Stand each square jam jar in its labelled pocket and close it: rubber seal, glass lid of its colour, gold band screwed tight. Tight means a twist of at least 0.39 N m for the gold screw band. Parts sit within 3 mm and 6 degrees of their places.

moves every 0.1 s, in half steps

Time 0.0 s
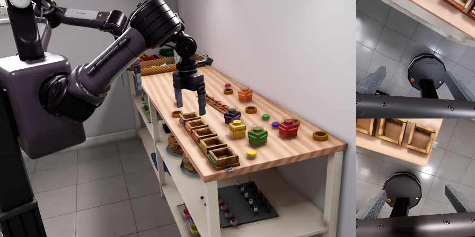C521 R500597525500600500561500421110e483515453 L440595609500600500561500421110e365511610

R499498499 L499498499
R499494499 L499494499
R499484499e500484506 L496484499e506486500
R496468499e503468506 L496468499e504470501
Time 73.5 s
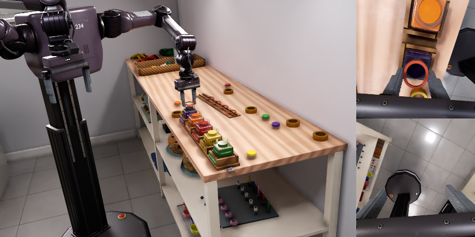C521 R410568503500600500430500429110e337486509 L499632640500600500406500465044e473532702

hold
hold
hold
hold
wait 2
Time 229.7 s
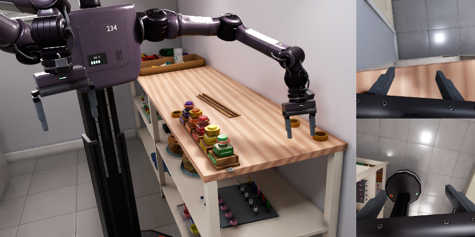C521 R426568447500600500414500450110e357486472 L600638542502596471400500492076e545540605

L517500520497468500500
L521500527499462499500
L523500525499462499500
L521500524499464499500
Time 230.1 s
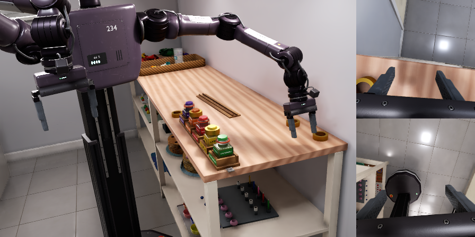C521 R426568447500600500414500450110e357486472 L605639546510595472406500466076e544540608

L521502524499464499500
L521502524499462499500
L520500522497462497500
L521500524497464497500
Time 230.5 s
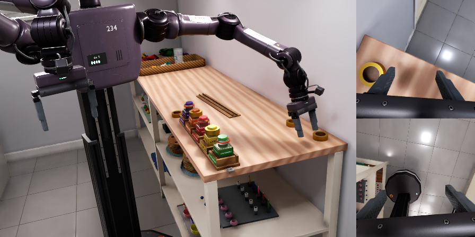C521 R426568447500600500414500450110e357486472 L610640551519595474419500441076e543540610

L521500524499464499500
L521500524499464499500
L523502525499464499500
L533504538499472499500
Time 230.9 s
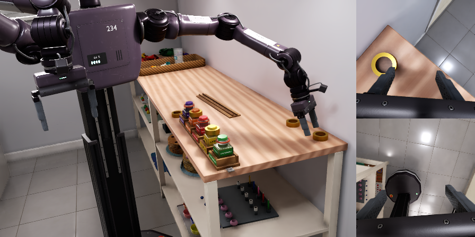C521 R426568447500600500414500450110e357486472 L616640557526594480439500421076e543540611

L546508550499482499500e503508480
L553512557500490497500
L550512555
L527510535500500500500
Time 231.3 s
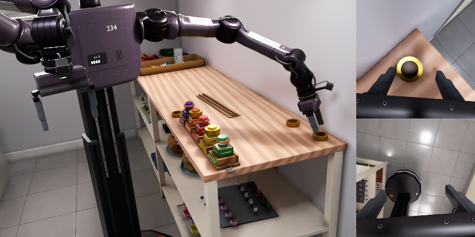C521 R426568447500600500414500450110e357486472 L627643568529594482446500416076e544543606

hold
L496496501
hold
hold
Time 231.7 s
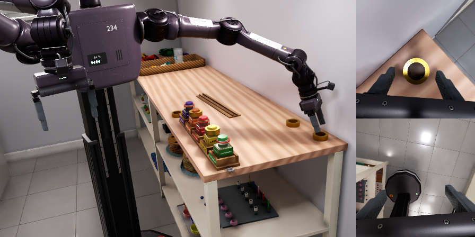C521 R426568447500600500414500450110e356486472 L628644569529594482446500416076e544544605

hold
L500514497
L500528494
L497534494
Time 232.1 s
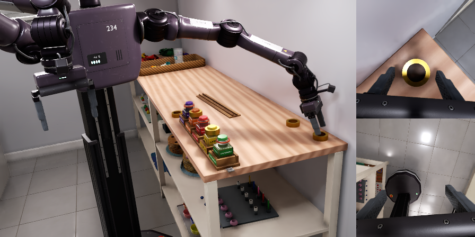C521 R426568447500600500414500450110e357486472 L629647569529594482446500416076e544547602

L499530499
L497522500
L496514501
L496506501
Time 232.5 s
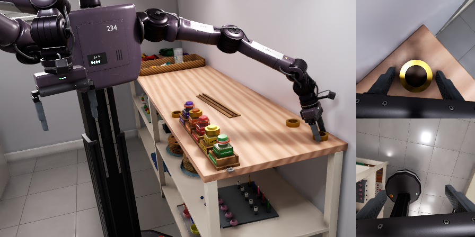C521 R426568447500600500414500450110e357486472 L629653569529594482446500416076e544551597

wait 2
L496496501500500500460
L496496501500500500460
L494496500500500500460
hold
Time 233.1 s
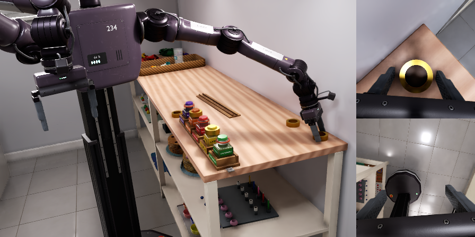C521 R426568447500600500414500450110e357486472 L629654569529594482446500416076e544551597

hold
L496498501500500500460
L496498501500500500490
L496498501500500500490
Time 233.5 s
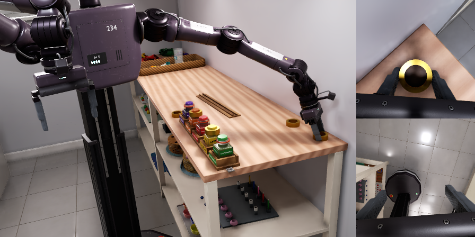C521 R426568447500600500414500450110e357486472 L629654569529594482446500416057e544551597

L496498501499500499490
hold
L496498501500500500500
hold
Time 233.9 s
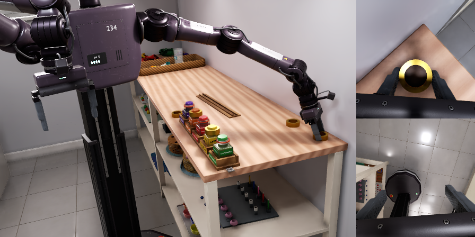C521 R426568447500600500414500450110e357486472 L629654569529594481446500416057e544551597

hold
hold
hold
L480476495
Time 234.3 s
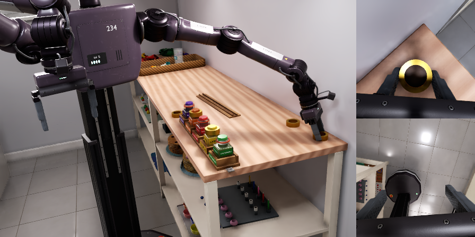C521 R426568447500600500414500450110e357486472 L628653568529594482446500416057e544551597

L460456489
L433452485500502500500
L411460474500506500500
L402466468500518500500
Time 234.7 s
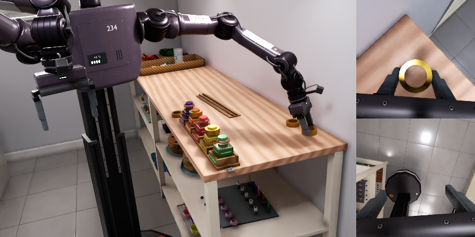C521 R426568447500600500414500450110e356486472 L613644564529594481444501417057e542540613

L405470466499530501500
L408470466499536501500
L408472468499536501500
L406470470499536501500
